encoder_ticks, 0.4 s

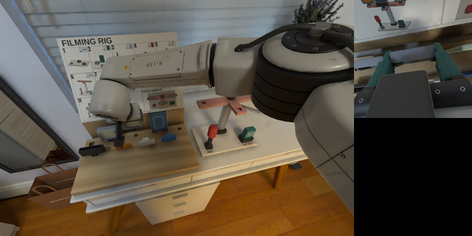R joints -3 98 -106 75 -113 61 -108, 883 403 886, 57 17 -81, 29 -96 0, 70. Torso joints 329. Base. Head 4 44. Camera 524 201 1254, 71 5 -70, 7 -100 0
2009,3166,836,2903,764,2743,821,70,329,0,0,2048,2091,2551

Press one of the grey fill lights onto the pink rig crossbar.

2094,3258,892,2977,847,2782,772,57,329,0,0,2048,2092,2552
